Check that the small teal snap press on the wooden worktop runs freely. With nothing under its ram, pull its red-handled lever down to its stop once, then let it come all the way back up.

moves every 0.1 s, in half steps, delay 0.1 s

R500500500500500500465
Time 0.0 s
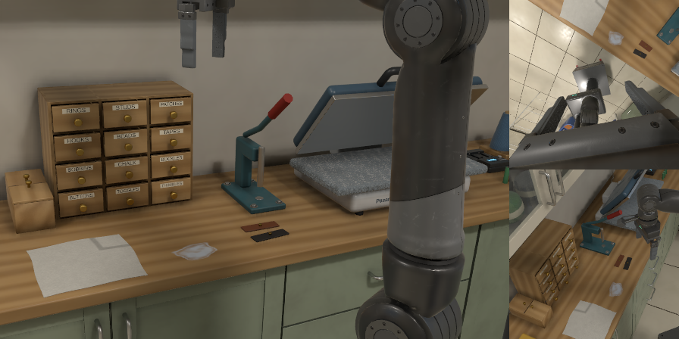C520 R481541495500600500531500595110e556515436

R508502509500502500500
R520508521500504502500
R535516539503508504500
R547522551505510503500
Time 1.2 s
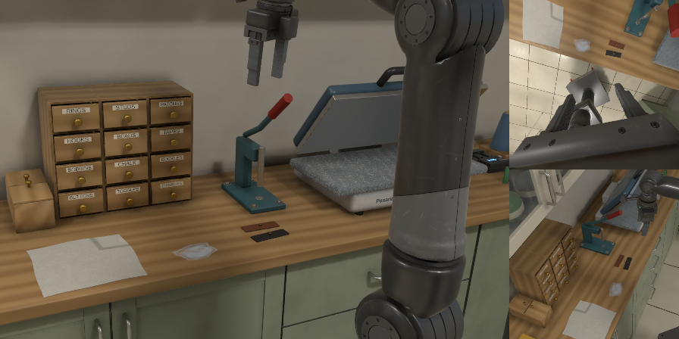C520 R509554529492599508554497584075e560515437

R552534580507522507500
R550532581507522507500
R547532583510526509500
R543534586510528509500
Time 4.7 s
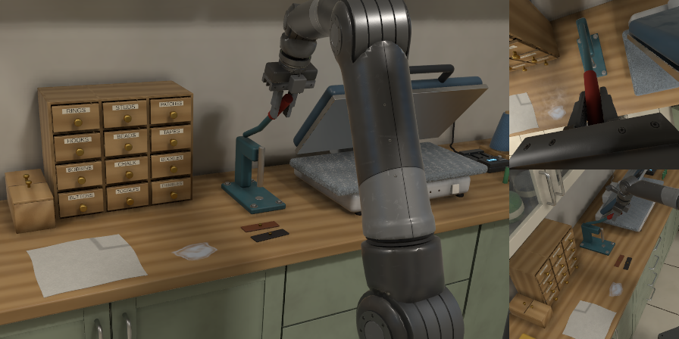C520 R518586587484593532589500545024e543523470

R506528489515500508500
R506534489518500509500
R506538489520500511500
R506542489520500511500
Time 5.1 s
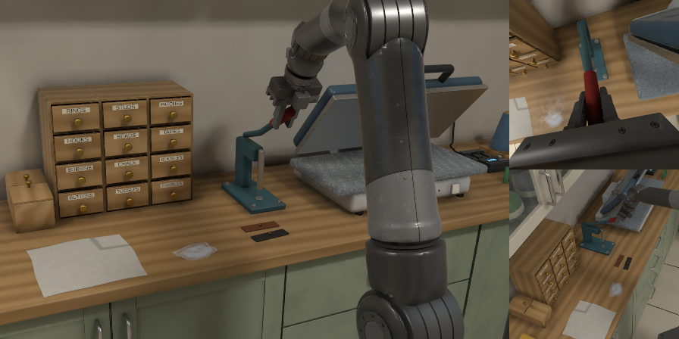C520 R519591585479589541589500545024e547520463

R504540489520500511500
R505536491518500509500
R503530493513500506500
R503524495509500505500
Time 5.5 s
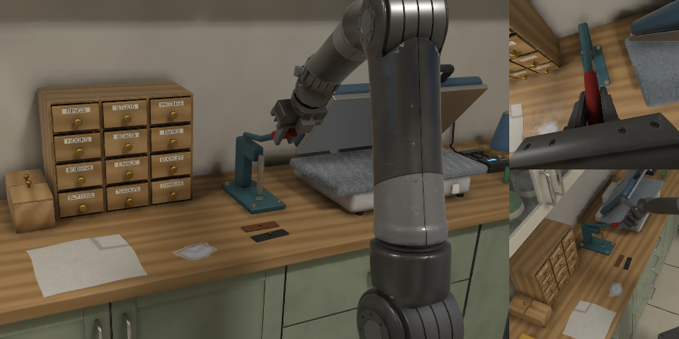C520 R520600583471577557589500545024e551518457

R503518495505500503500
R504514497502502502500
R504510497
R504512497502500500500
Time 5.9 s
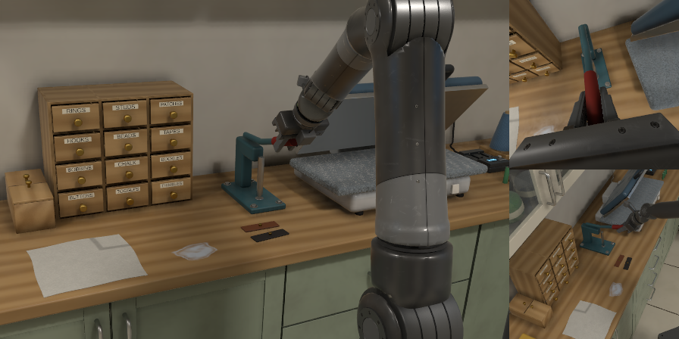C520 R520603582469573561589500545024e553518457

hold
hold
hold
R502502498496500499500
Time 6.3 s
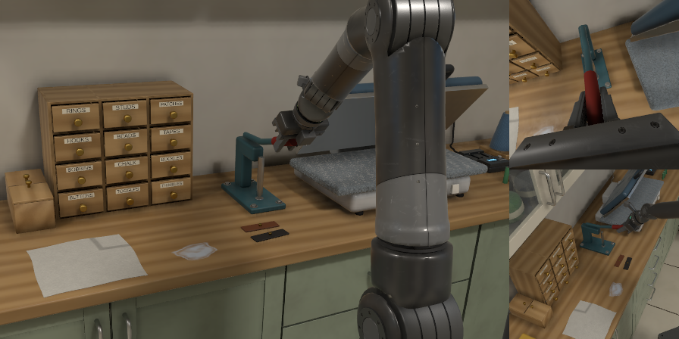C520 R520603582469572562589500545024e553518457

R500494500489500496500
R498480502483500493500
R499470504480500491500
R497464507476500490500
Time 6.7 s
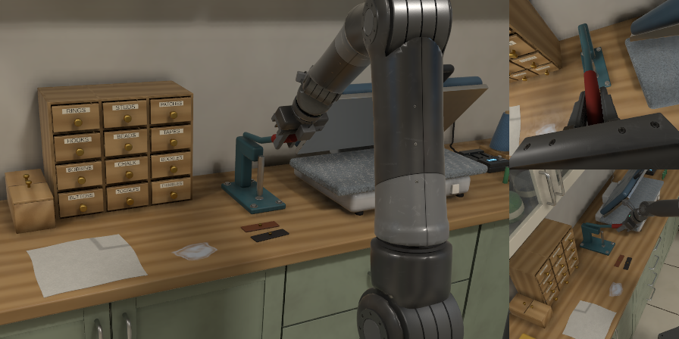C520 R520601582471576557589500545024e552518457

R496460511476500488500
R494458513476500488500
R494460515478500488500
R494466513482500489500
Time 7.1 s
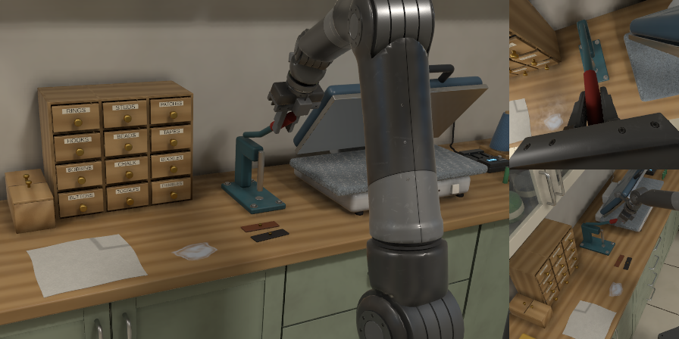C520 R519592584478588543589500545024e547520463

R494474513486500492500
R495482509491500493500
R497488507493500495500
hold
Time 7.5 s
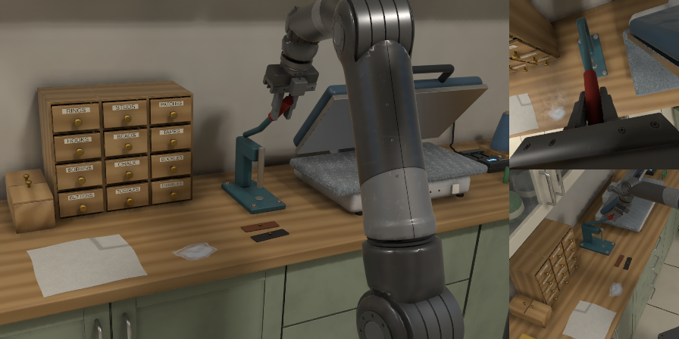C520 R518586587484593532589500545024e543523470

hold
R500500502
hold
R500500502500500500521
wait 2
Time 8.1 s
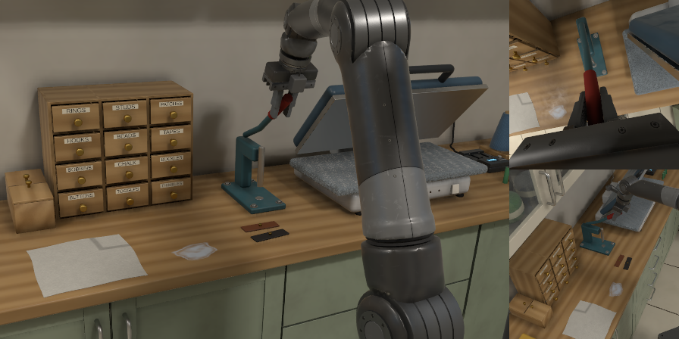C520 R517585587484594530589501545024e543523471

hold
hold
hold
hold
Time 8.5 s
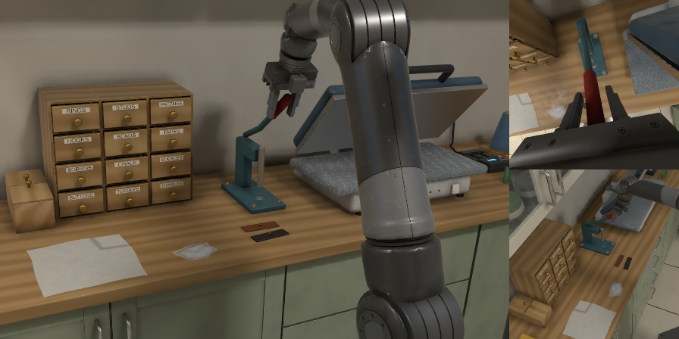C520 R517586587484594530589500545045e543523471

hold
R501498496500500500540
R507486483500500500540
R517472467500500500540
R527456447502500500540
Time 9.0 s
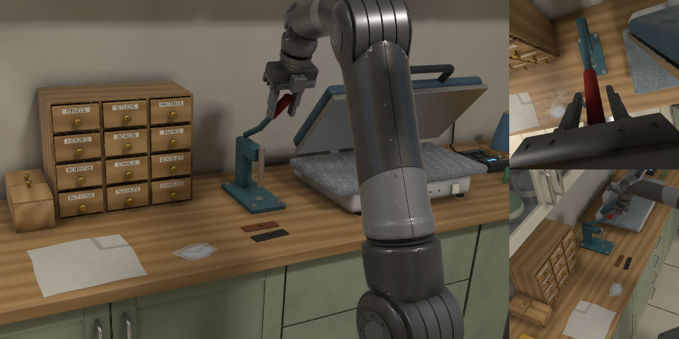C520 R518585586484594530589501545045e544523469

R533446431500500500539
R538440425
R536442425
R531448432
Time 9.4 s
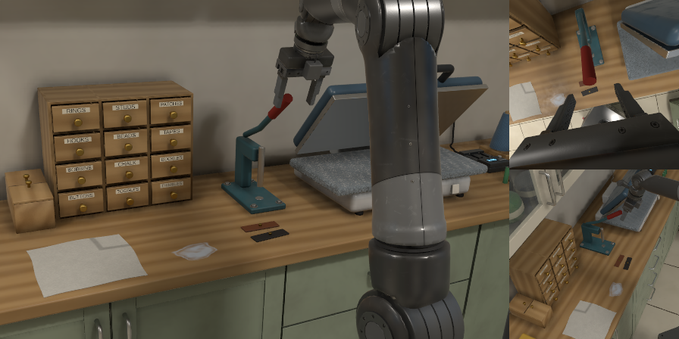C520 R525574572484594531589500545078e551518456

R527456443
R521466458
R515476471
R508488485
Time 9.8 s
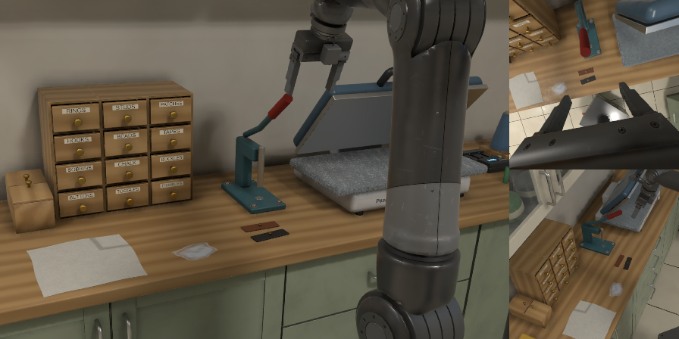C520 R531564560484594531589500545090e558515443

hold
hold
hold
hold
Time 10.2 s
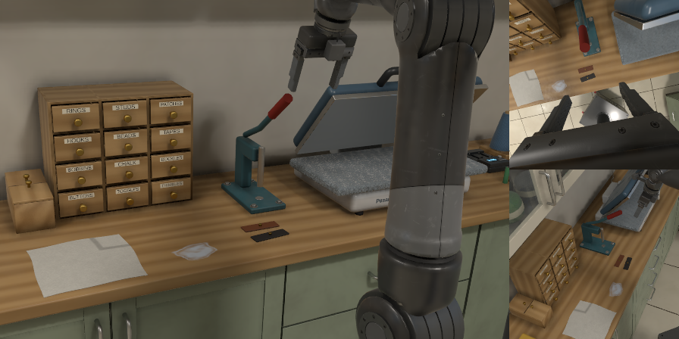C520 R532562558484594531589500545090e559515442

hold
hold
hold
hold
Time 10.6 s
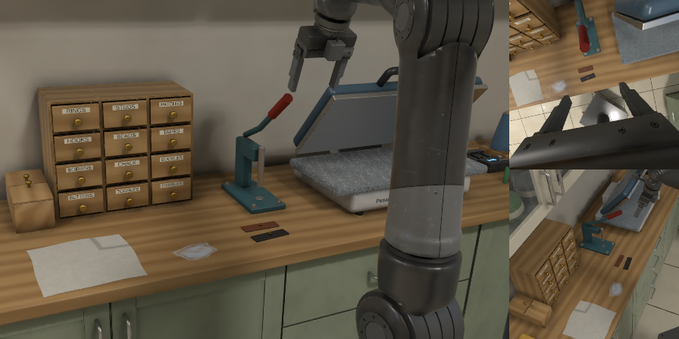C520 R532562558484594530589500545090e559515442

hold
hold
hold
hold
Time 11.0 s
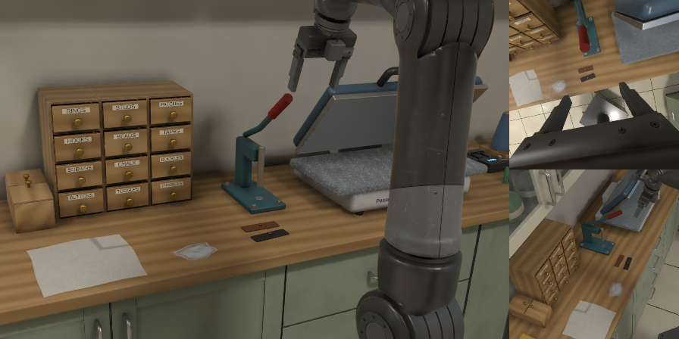C520 R532562558484594530589500545090e559515442

done
